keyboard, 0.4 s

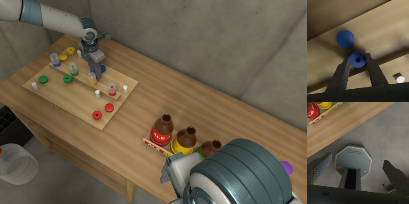R 100 459 41, 0 100 0, 37 0 -93, 128. L -204 810 684, 0 100 0, 72 0 -70, 38. Base. Camera 848, 9 83 55, 99 -10 0

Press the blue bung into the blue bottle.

L> r37 s1 x10
